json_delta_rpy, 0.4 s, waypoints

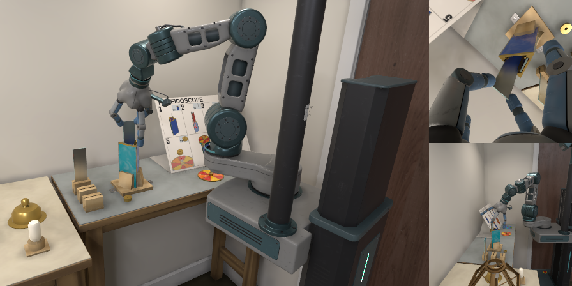R 515 201 232, 49 -8 -87, 15 99 -1, 33, tips 0 -24 157, 98 0 155, 0 27 157, -97 0 156. Base. Camera -386 740 518, 65 -69 -32, -71 -70 7

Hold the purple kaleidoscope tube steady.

{"arm": {"position": {"x": -0.4, "y": -0.6, "z": -52.9}, "rotation": {"roll": 0.3, "pitch": 0.0, "yaw": 0.2}, "grip": 0.11, "thumb": {"thumb_x": 0.0, "thumb_y": 15.9, "thumb_z": -7.4}, "index": {"index_x": -0.3, "index_y": 0.0, "index_z": 0.2}, "middle": {"middle_x": 0.0, "middle_y": -26.8, "middle_z": -13.0}, "ring": {"ring_x": 0.1, "ring_y": 0.0, "ring_z": 0.1}}, "base": {"forward": 0.3, "left": 0.0, "turn_left": 0.0}}
